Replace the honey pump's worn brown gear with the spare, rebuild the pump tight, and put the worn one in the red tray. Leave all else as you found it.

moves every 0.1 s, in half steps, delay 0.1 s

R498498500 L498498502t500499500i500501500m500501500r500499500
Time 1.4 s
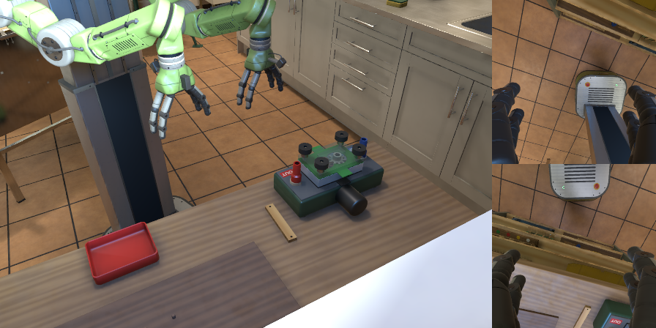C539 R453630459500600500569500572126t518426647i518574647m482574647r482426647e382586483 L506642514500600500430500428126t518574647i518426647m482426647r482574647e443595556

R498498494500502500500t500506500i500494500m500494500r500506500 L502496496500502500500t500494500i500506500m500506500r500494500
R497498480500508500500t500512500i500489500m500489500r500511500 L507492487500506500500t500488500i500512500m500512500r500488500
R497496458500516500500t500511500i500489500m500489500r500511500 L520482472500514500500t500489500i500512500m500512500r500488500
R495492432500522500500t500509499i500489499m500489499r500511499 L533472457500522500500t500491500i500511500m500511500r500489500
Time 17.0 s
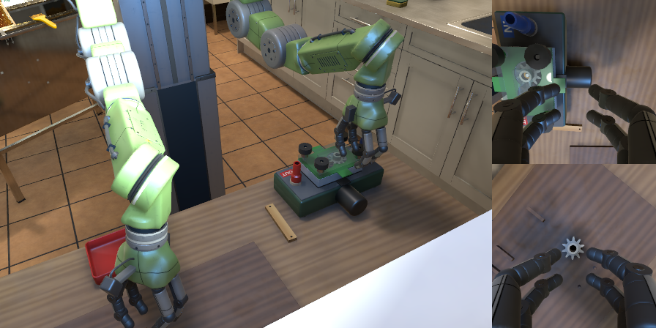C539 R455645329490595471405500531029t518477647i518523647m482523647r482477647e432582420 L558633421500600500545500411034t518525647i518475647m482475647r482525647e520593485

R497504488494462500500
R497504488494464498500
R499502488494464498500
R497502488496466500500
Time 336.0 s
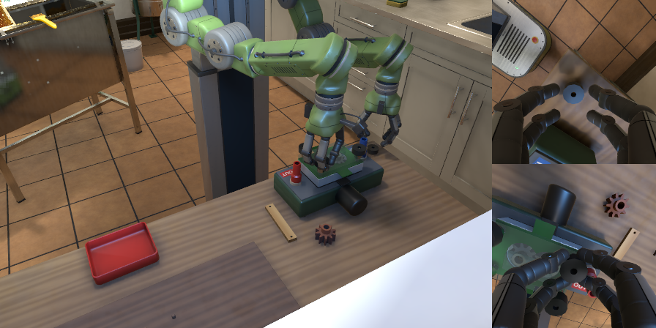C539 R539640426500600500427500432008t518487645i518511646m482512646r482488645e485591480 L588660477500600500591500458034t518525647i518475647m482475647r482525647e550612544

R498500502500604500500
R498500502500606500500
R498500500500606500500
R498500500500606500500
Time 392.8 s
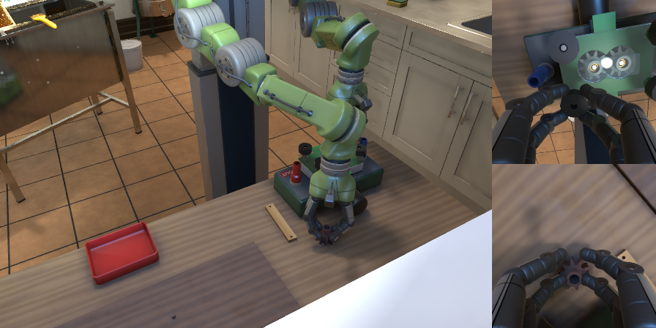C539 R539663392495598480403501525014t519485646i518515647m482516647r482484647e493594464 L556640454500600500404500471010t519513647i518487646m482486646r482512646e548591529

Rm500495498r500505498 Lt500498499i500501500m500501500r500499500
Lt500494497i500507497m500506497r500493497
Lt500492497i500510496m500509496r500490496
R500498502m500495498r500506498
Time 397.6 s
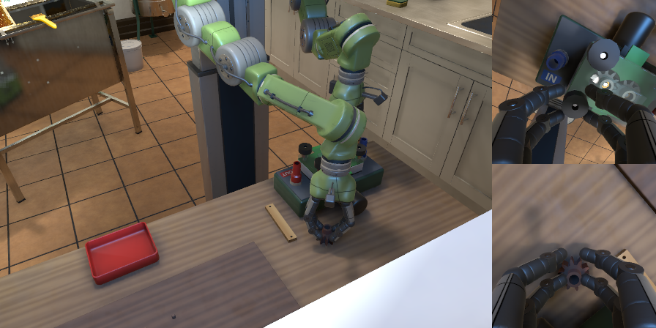C539 R539663392495598480403500525014t519485646i518515647m482515647r482484647e493593464 L557640454500600500448500415025t518521646i518480646m482480646r482522646e548601527

L498498502500396500500i500499500r500499500
L498498502500392500500
L498498502498392498500
L500498502500392498500
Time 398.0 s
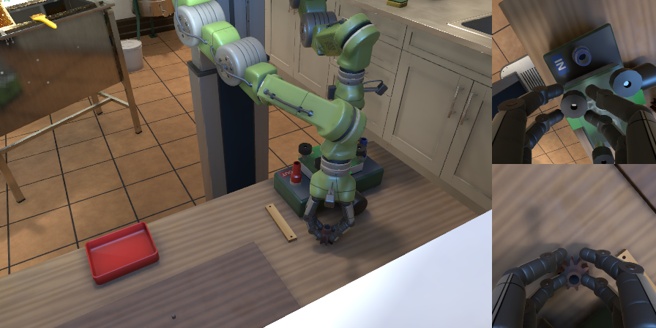C539 R539663392495598480403500525014t519485646i518515647m482515647r482484647e493594464 L556640454500600500521500402026t518521646i518479647m482479646r482521647e548596528

Rr500512496 L500498502500392500500
L498498502498394500500
L498500504500394500500e500490502
L500498502500392500500
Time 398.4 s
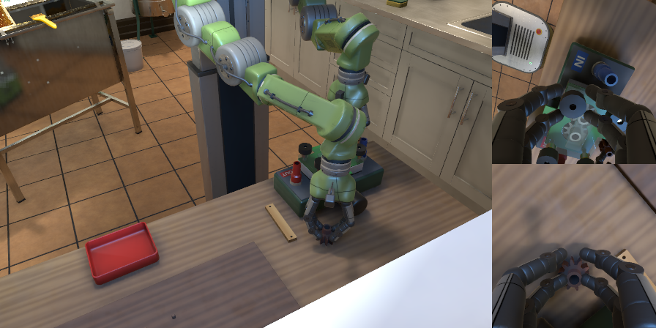C539 R539663392495598480403500525014t519485646i518515647m482515647r482485647e493593464 L557640454501600500585500448026t518521646i518479647m482479646r482521646e548592529

L500498502500392500500e502496496
Rm500489496 L498498502500392500500e500502498
L498498502500392500500e500502496
L498498502500392500500e500502496
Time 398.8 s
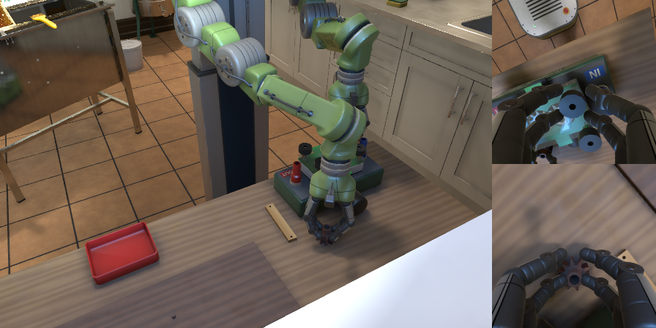C539 R539663392495598480403500525014t519485646i518515647m482516647r482485647e493594465 L557640454500600500597500526026t518521646i518479647m482479646r482521646e548592529

L498500502500392500500
Re502498498 L500498502498392500500e500502498
L500498502498392500500e500502498
Rr500512496 L500498502500392500500e502500496
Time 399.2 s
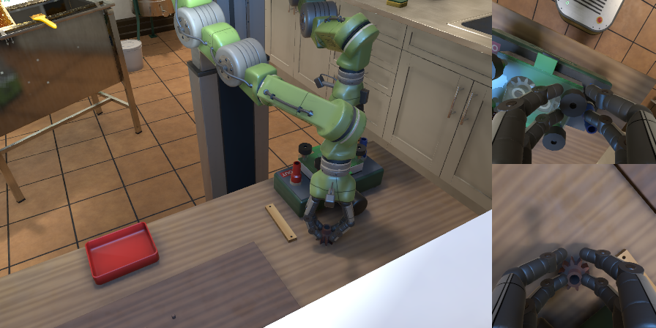C539 R539663392495598479403501525014t519485646i518515647m482515647r482485647e493594465 L557640454500600500548500588026t518521646i518479647m482479646r482521646e548592529

Re502496498 L498498502500392500500e502504496
L498500502500392500500
Re502496498 L498498502500392500500e500500498
Rm500488496 L500498502500392500500e500502496
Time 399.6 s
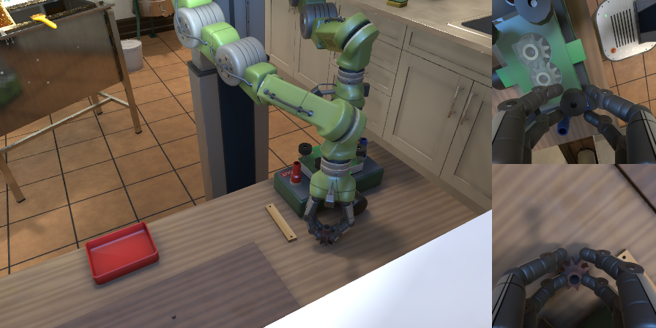C539 R539663392495598480403500525014t519485646i518515647m482516647r482485647e493593464 L556640454500600500470500595026t518521646i518479647m482479646r482521646e548592529

L500498502498392500500e500498498
Re502502496 L498498502498392500500e500500498
L498500502500392500500t500496500i500505500m500505500r500495500
L498498502500392500500
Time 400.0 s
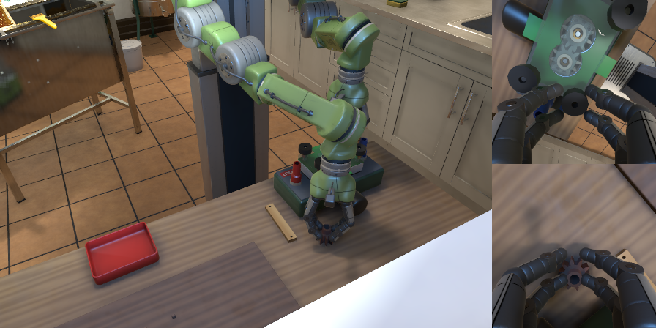C539 R539663392495598480403500525014t519485646i518515647m482515647r482485647e493594464 L556640454500600500410500544026t518521646i518479647m482479646r482521646e548591529

L500496502500400500500t500496500i500505500
L498500502500418500500t500496500i500505500m500505500r500495500
L498500502500442498500t501500500i500501500m500501500r500499500
L498498502500472498500t500496499i500506498m500506498r500494498
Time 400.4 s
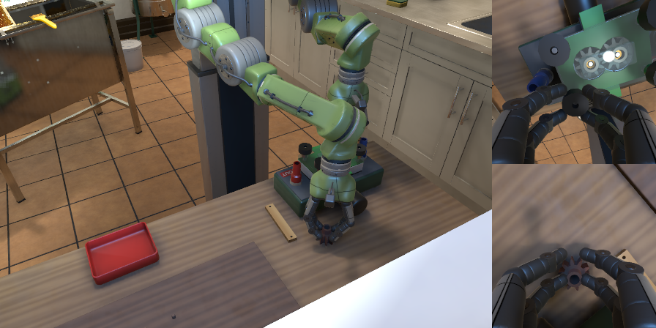C539 R539663392495598480403500525014t519485646i518515647m482516647r482485647e493594464 L556640454500600500403500478015t518516646i518485647m482485647r482515647e548587530

L500498502t500493497i500510496m500510496r500490496
Lt500495498i500506497m500506497r500494497
Lt500495498i500505498m500506498r500494498
Re502496498 L500498502500512500500t500495498i500505498m500507498r500494498e502514496
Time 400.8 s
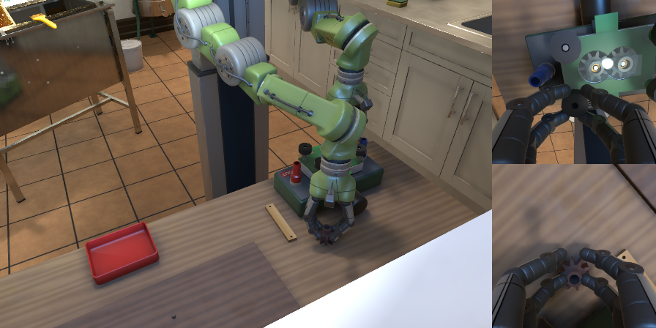C539 R539663392495598480403500525014t519485646i518515647m482516647r482485647e493594464 L556640454501600500404501471010t519515646i518488645m482487645r482513645e548587530

Rm500487495 L500498502500538500500
L500498502500566500500r500493497
L500498502500590500500i500506498
L500498502500602500500t499495498m500506497r500492497
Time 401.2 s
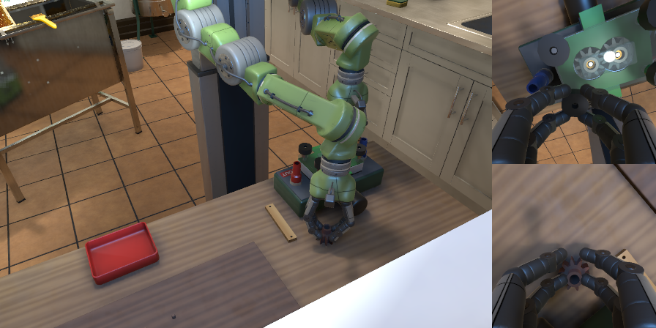C539 R539663392495598480403500525014t519485646i518515647m482515647r482485647e493593464 L557640454501600500400501506010t519515646i518489645m482489646r482513645e548590529

L498498502500608500500t499494498i500507497m500507497r500491497
L498498502500608500500t499493497i500509496m500509496r500490496
L500498504500608500500
Rr500513495 L500498504500608500500
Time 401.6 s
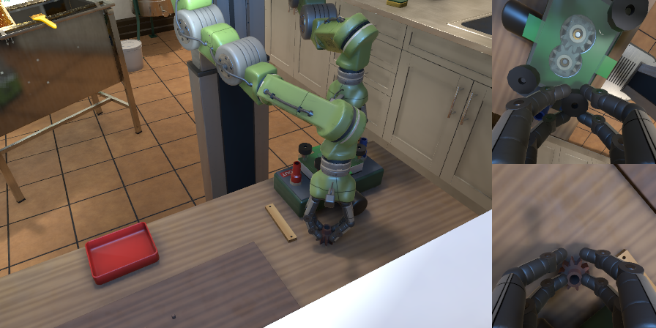C539 R539663392495598480403500525014t519485646i518515647m482515647r482485647e493593464 L556640453501600500434500576009t519514645i518489645m482488645r482512645e548594529

L500498504502608500500r500492497
L500498504502608500500
L500498504500608500500
L500498504500608500500
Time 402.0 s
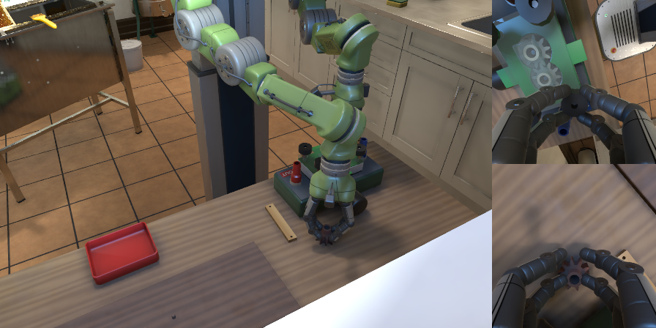C539 R539663392495598480403501525014t519485646i518515647m482515647r482485647e493593464 L556640453500600500510500600009t519514645i518489645m482488645r482511645e548597528

L500498504500608500500e502504496
L500498504502608500500
L500498504502608500500e502500496
Rm500486495 L502498504500608500500e502498498
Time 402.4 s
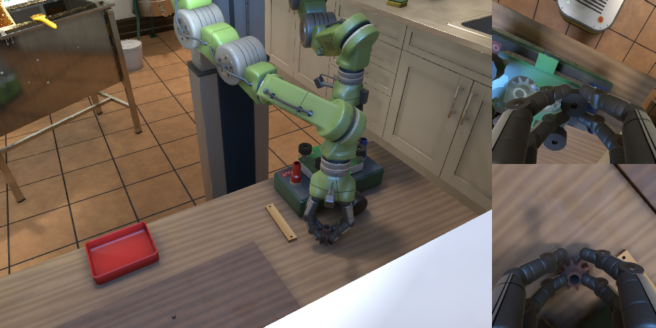C539 R539663392495598480403500525014t519485646i518515647m482515647r482485647e493593464 L556640453500600500579500562009t519514645i518489645m482488645r482511645e548598527

L502498504500608500500
L502498504500608498500e500504494
Re502504496 L502498504500608498500e500496498
L502498504500608500500
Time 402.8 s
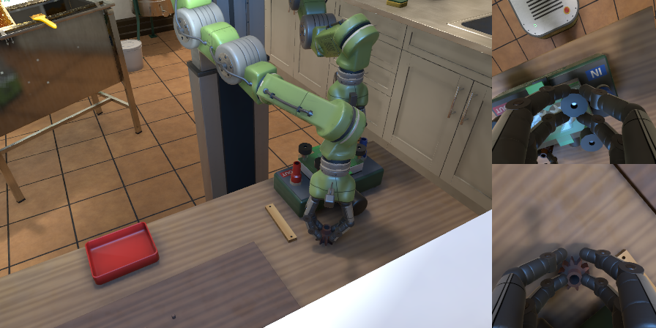C539 R539663392495598480403501525014t519485646i518515647m482515647r482485647e493593464 L556640453500600500599500486009t519513645i518488645m482488645r482511645e548599528

L502498504500608500500e502500494
L502498504500608500500e500498496
Re502500498 L502498504500608498500e500494498
L502498504500608498500
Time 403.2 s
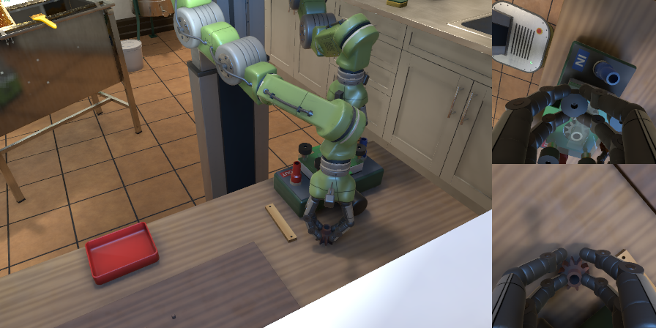C539 R539663392495598480403500525014t519485646i518515647m482515647r482485647e493593464 L556640454500600500558500419009t519513645i518489645m482488645r482511645e548599528

Re502502498 L502498502500608500500e502502496
L502498502500608500500e502500494
L502498502500608500500
L502498502500600500500t500497499i500505498m500505498r500496498
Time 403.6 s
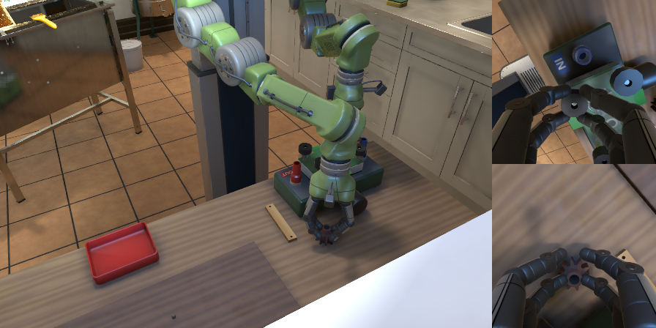C539 R539663392495598479403501525014t519485646i518515647m482515647r482485647e493594464 L556640454500600500481500402009t519514645i518489645m482488645r482511645e548600527

L502498502500584500500t500499500i500501500m500501500r500499500
L502498502500558498500t500501500i500499500m500499500r500501500
L502498502498528500500t500502500i500498500m500498500r500501500
Rr500513494 Lt500502500i500498500m500497500r500501500
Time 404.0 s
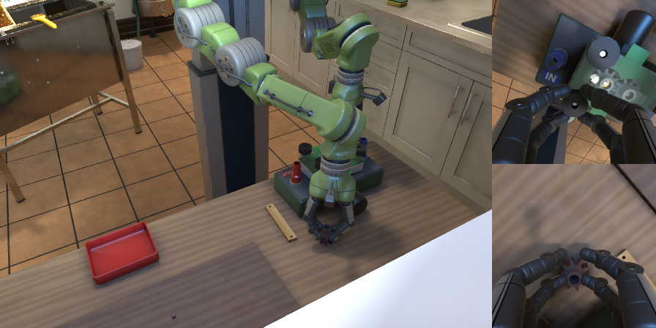C539 R539663392495598480403501525014t519485646i518515647m482515647r482485647e493594464 L556640454500600500433501426011t519515646i518487645m482487646r482513646e548602527

L500498502500500500500t500503500i500497500m500497500r500502500
Lt500503500i500497500m500496500r500503500
Rm500486494 Lt500501500m500498500r500503499
L500500502500492500500
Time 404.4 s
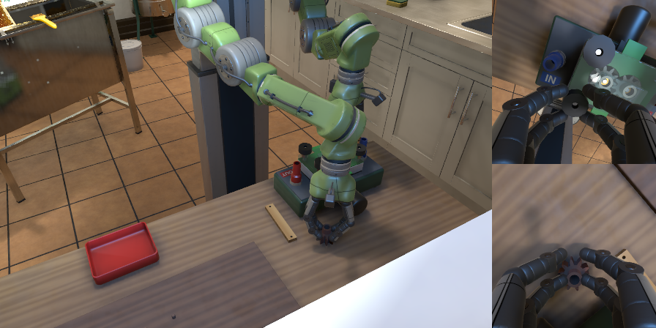C539 R539663392495598480403500525014t519485646i518515647m482515647r482485646e493594464 L557640454500600500432500427017t519518646i518485645m482484646r482516646e548602527

Rr500513495 L498500502500468500500
L498500502500442500500
Rr500514495 L498498502500418500500r500499501
L500498502500400500500
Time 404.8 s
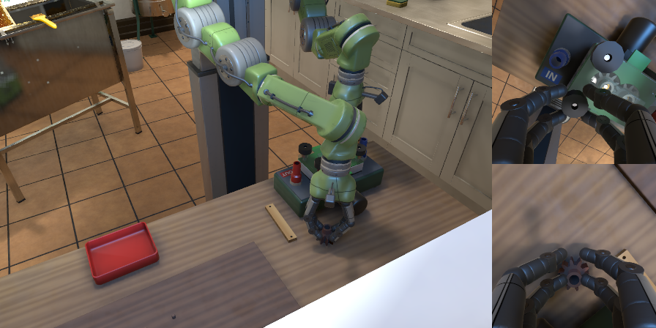C539 R539663392495598480403500525014t519485646i518515647m482515646r482485646e493594464 L556640454500600500458500409018t519518646i518484645m482483646r482517645e548600527

L500498502500392500500r500499500
L500500502500390500500t500501500i500498500m500498500r500502500
Rr500514495 L498500502500392498500m500497500
L498498502500392498500
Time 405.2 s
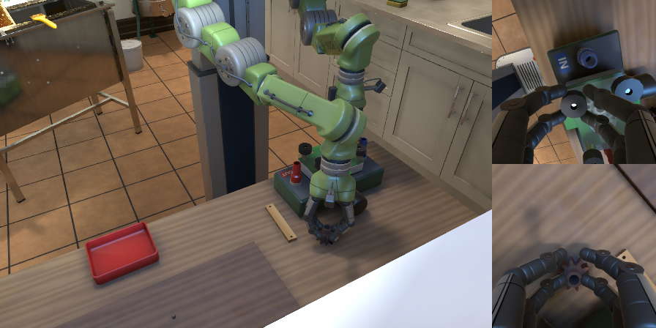C539 R539663392495598480403500525014t519485646i518515647m482515646r482484646e493594464 L557640454500600500536500407019t519518646i518483645m482482646r482517645e548595528

L498498502498392500500t500501500i500498500r500502500
Rm500487495 L500498502498392500500t500502501i500498501m500499501r500502501e500494500
Rr500515495 L500498502500390500500i500498501m500499501e502504496
L498498502500390500500i500498501e502502496
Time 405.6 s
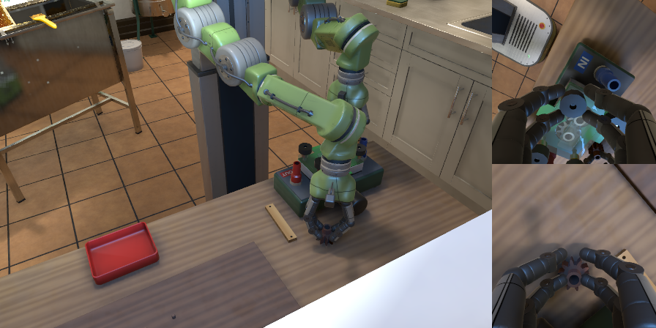C539 R539663392495598480403500525014t519485646i518515647m482515646r482484646e493594465 L557640454501600500592499462023t519520646i518481646m482480646r482520646e548593529

L498498502500392500500e500498498
Rr500515495 L498500502500392500500e502500498
L500500502500392500500e502502498
L500498502500392500500e502500498
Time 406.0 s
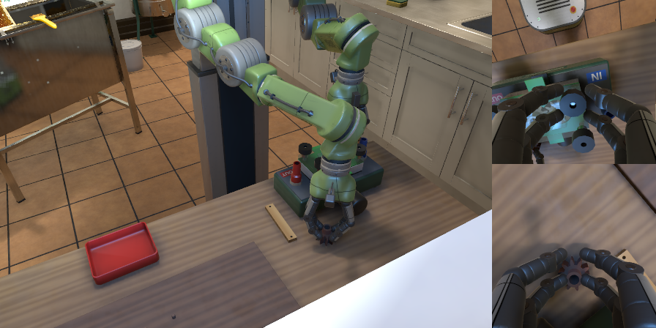C539 R539663392495598480403500525014t519485646i518515647m482515646r482485647e493594465 L556640454500600500591499541025t519520647i518480646m482479647r482521647e548593529

L498498502500390500500e502500498
L498500502498390500500e500502498
L500500502498392500500e500502498
L500498502500392500500e502500498
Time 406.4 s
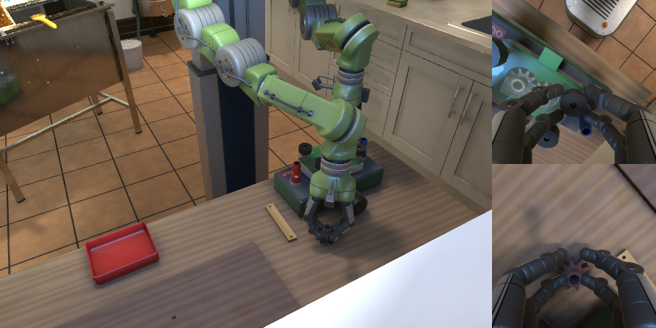C539 R539663392495598480403500525014t519485646i518515647m482515646r482485647e493594465 L556640454500600500533500595025t519520647i518480646m482479647r482521647e548593529

L498498502500392500500e500498498
Rr500515494 L498498502500390500500e500500498
L498498502500390500500e500502498
L500500502500392500500
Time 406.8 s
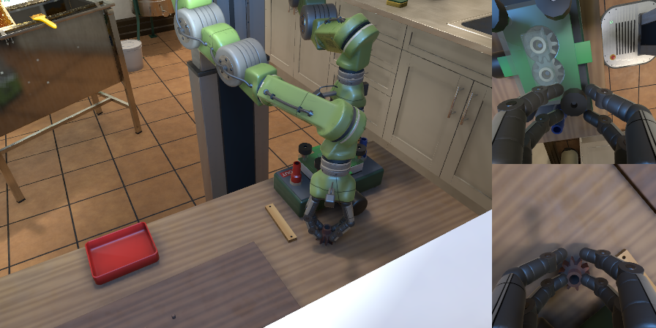C539 R539663392495598480403500525014t519485646i518515647m482515646r482485647e493594465 L556640454500600500453500589025t519520647i518480646m482479647r482521647e548593529

Re502496498 L500500502498392500500e500500500
L498498502498390500500t499497500i500503500m500503500r500497500e500504498
L498498502500390500500t499495500i500504500m500505500r500495500e500502496
L500498502500396500500i500504500m500505500r500495500e500498496
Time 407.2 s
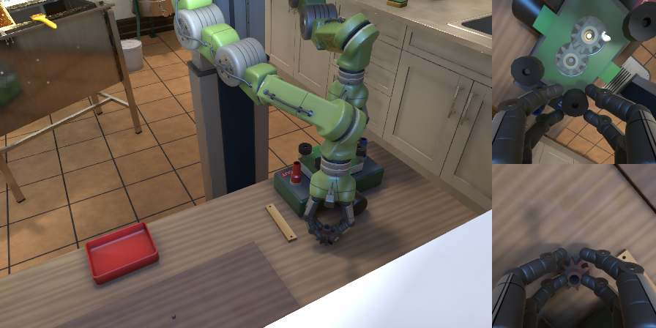C539 R539663392495598479403501525014t519485646i518515647m482515646r482485647e493594464 L556640454500600500404500527022t519519647i518481646m482481647r482519647e548593529

L500500502500412500500t500495500i500504500m500505500r500495500
Re502496498 L498498502500432500500t500499500i500504500m500504500r500496500e500502498
Rm500486495 L498498504500464500500t500496498i500504498m500504498r500496498
Lt500493497i500508497m500509496r500492496
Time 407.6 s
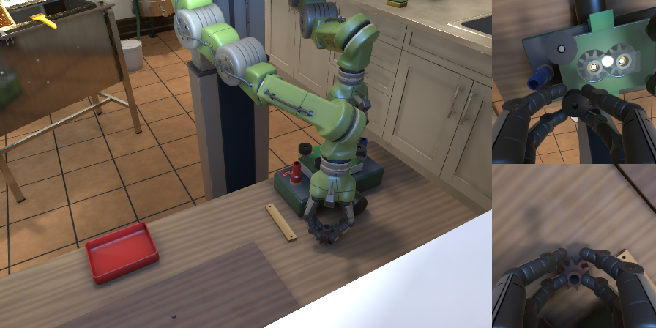C539 R539663392495598480403501525014t519485646i518515647m482515646r482485647e493593464 L556640454500600500405500469015t518516647i518485646m482485647r482514647e548593529

Rr500515493 L500500502500498498500t500490496i500511496m500512495r500489495
Rm500486495 Lt500494498i500506498m500506498r500494498
Lt500493498i500506498m500507498r500493498
Lt500494498m500506498r500494498
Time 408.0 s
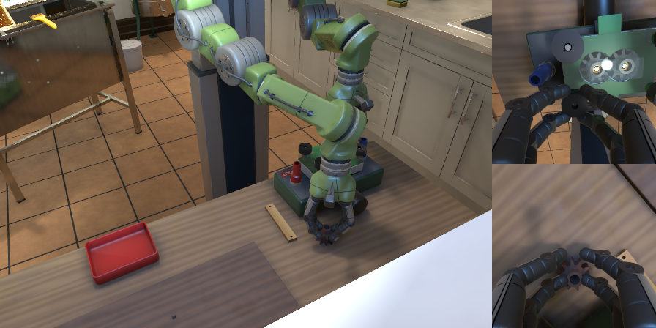C539 R539663392495598480403500525014t519485646i518515647m482516647r482485646e493593464 L556640454501600500406501467010t519514646i518488645m482489645r482512645e548593529

Rr500514494 L500498502500508500500
L500498502500534500500
L500498502500560500500
L500498502500586500500
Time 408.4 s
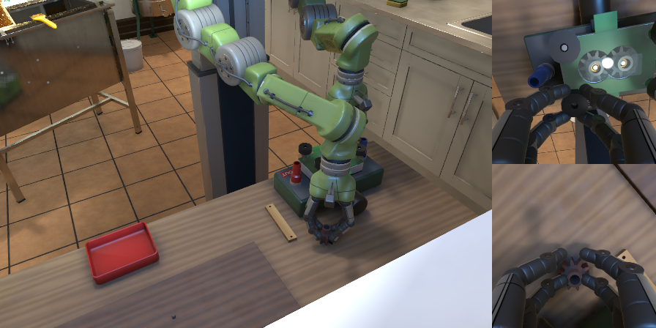C539 R539663392495598480403500525014t519485646i518515647m482516647r482485646e493593464 L556640454501600500401501483009t519513646i518488645m482489645r482512645e548594529

Rm500485494 L500498502500602500500t499494498i500506498m500507498r500492498
Rr500514495 L500498502500608500500t499493497i500508497m500508497r500491497
L500498502500608500500t499492497i500509496m500509496r500490496
L500498502500608500500t499491497i500510496m500510496r500489496
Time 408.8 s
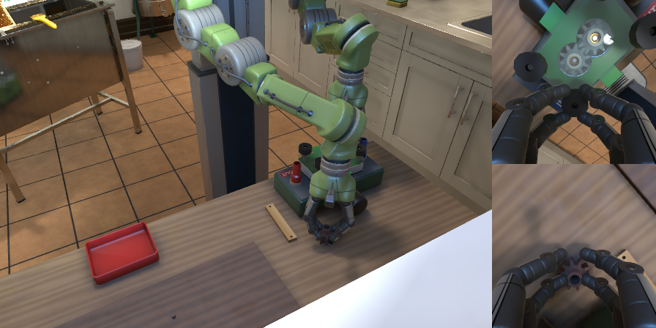C539 R539663392495598480403500525014t519485646i518515647m482516647r482485646e493593464 L556640454501600500416501555009t519513646i518488645m482489645r482511646e548597528

L500498504500610500500
Rm500485494 L500498504500610500500m500510496e502502496
L500498502502608500500r500490496
L500498502502608500500i500509497m500509497r500491497e502500494
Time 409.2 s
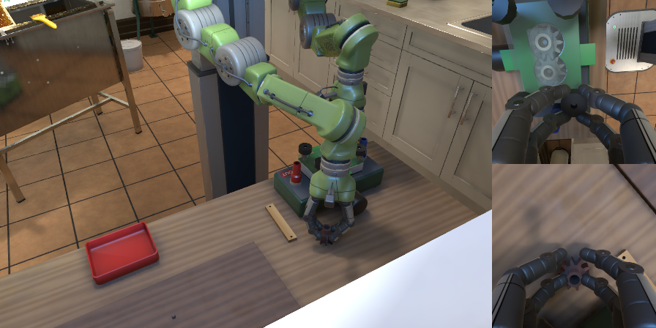C539 R539663392495598480403500525014t519485646i518515647m482515647r482485647e493593464 L556640454500600500483500599008t519512646i518488645m482489645r482510645e548599528

L500498504500608500500t499494497i500508497m500508497r500493497e502500496
L500498504500610500500t499495498i500507498m500506498r500494498e502500498
L500498502500610500500t499496498i500505498m500505498r500496498e502500498
Rr500514495 L500498502500608500500t499497499i500505499r500497499e502498496
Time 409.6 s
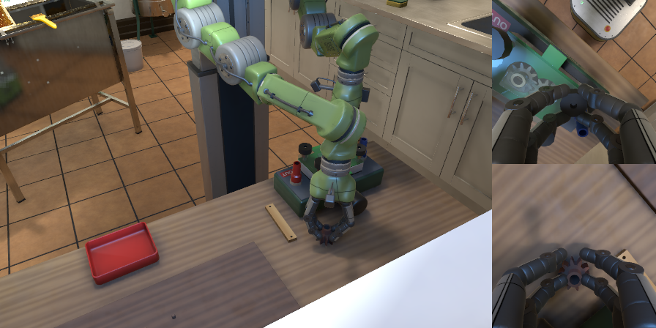C539 R539663392495598480403500525014t519485646i518515647m482515647r482485647e493593464 L556640453500600500560500580009t519512646i518487646m482489646r482510646e548599528

L500498504500608500500i500504499m500504499e502498496
L500498504500610500500i500505499e500500496
Rm500485494 L500500504500610500500i500504499r500497499e500500496
L500500504500608498500t500498499i500503499m500503499r500498499e500500496
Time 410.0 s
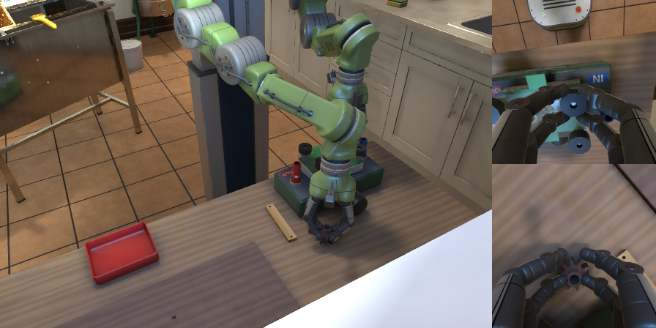C539 R539663392495598480403500525014t519485646i518515647m482515647r482485647e493593464 L556640453500600500599500511009t519512646i518487646m482488646r482510646e548599528

L500500504500608498500m500502499r500499499e500500496
L500500504500610500500t499499500i500502500
L502500504500610500500r500499500e502502494
Re504502496 L502500504500608498500t499498499i500503499m500503499r500498499e500498498
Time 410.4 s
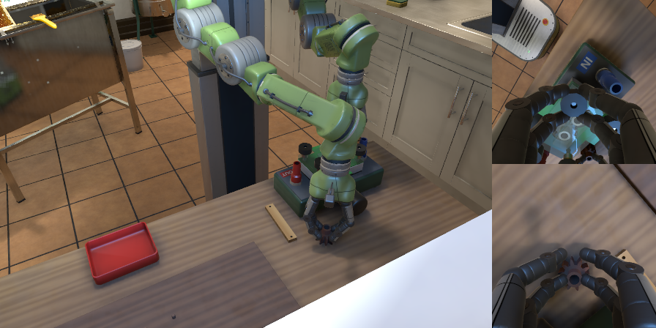C539 R539663392495598480403501525014t519485646i518515647m482515647r482485647e493593464 L556640453500600500576500435010t519513647i518487646m482488646r482511646e548599527

L500500504500608498500e500498496
L502500504500610500500i500503499m500502500r500499500e500502498
L502500504500610500500e502500496
L502500504500608500500t500496498i500505498m500505498r500495498
